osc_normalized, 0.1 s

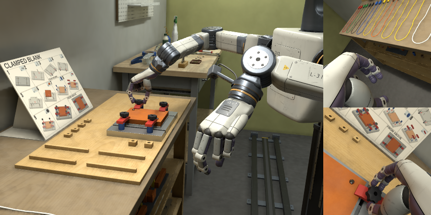R 544 -367 86, 4 -1 -100, 93 -37 4, 29, tips 15 25 124, 25 70 125, 6 69 125, -10 43 56, -22 42 51. L 505 413 166, 4 0 -100, -85 -53 -4, 32, tips 15 -23 124, 23 -70 126, 6 -70 125, -10 -40 66, -22 -39 59. Base. Camera 752 1081 494, -20 -94 -29, -98 20 3

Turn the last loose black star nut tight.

[0.000, 0.000, 0.000, 0.000, 0.000, 0.000, 0.17, 0.000, -0.025, 0.000, 0.001, 0.020, 0.000, 0.000, 0.020, 0.000, 0.002, 0.003, 0.020, -0.002, -0.006, 0.007, 0.000, 0.000, 0.000, 0.000, 0.000, 0.000, 0.34, 0.000, 0.000, 0.000, 0.000, 0.000, 0.000, 0.000, 0.000, 0.000, 0.000, 0.000, 0.000, 0.000, 0.000, 0.000, 0.000, 0.000, 0.000]
